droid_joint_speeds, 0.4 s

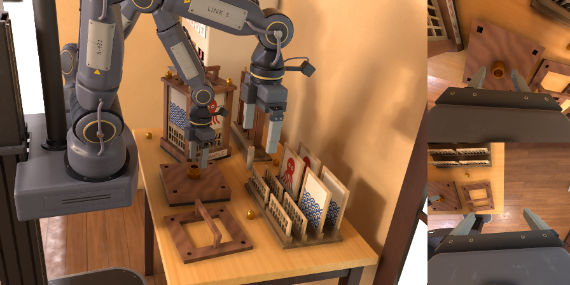R joints 0 5 -18 96 -18 74 -13, 380 -387 364, 0 0 -100, 0 -100 0, 110. L joints -56 62 -33 109 26 29 23, 375 -5 99, 0 1 -100, 20 -98 -1, 58. Torso joints 549. Base. Camera -10 -1144 756, 32 84 -44, 94 -32 6

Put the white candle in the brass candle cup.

[0.00, 0.00, 0.00, 0.00, 0.00, 0.00, 0.00, 0.00, 0.48, 0.04, -0.04, -0.65, -0.31, 0.42, -0.56, 0.47, -0.001, 0.000, 0.000, 0.000]
